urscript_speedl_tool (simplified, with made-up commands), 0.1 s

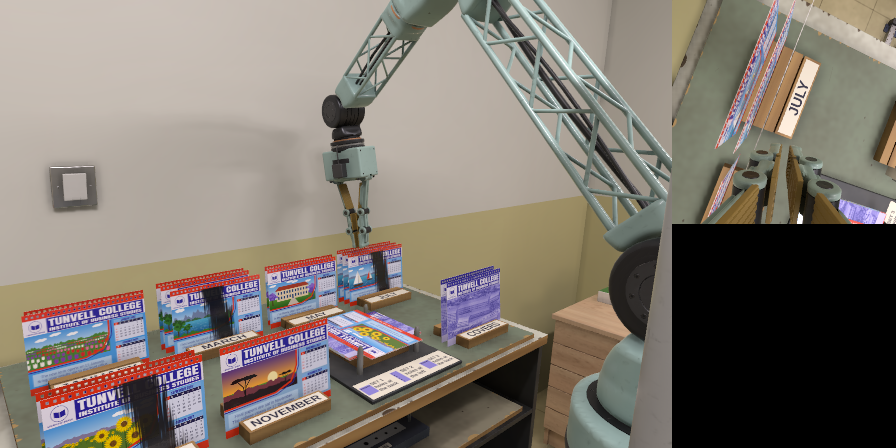R 70 293 1269, 15 99 -7, 79 -17 -59, 8. Camera 498, 0 20 98, 100 -2 0

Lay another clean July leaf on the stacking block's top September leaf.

speedl(in_tool([0.145, -0.085, -0.009, 0.10, -0.20, 0.66]), a=5)
rq_move(242)
